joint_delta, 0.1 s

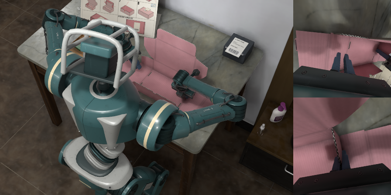R joints 77 35 -105 109 -126 71 -95, 447 -119 17, 30 -1 -95, -2 -100 0, 3. L joints 90 52 -114 104 103 -44 38, 447 162 53, 6 -46 -89, -7 -89 45, 12. Torso joints 354. Base. Camera -570 -594 1569, 48 33 -82, 55 -83 -1

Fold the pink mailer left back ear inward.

R494496496487503494492501 L436546570421645480296488 B500500500
